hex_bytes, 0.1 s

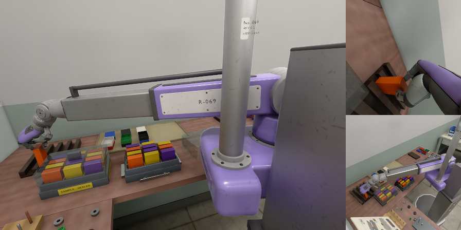R -602 335 620, -19 86 47, -93 0 -37, 3, tips 15 31 122, 16 63 122, 7 33 79, -8 29 71, -17 31 62. Base. Camera 441, -2 33 95, 100 5 0

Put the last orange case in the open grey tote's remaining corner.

79C7B174B7C0800791FFF8008008008008008007FE7FD7EF8017FC7F17FB8007EF800800800
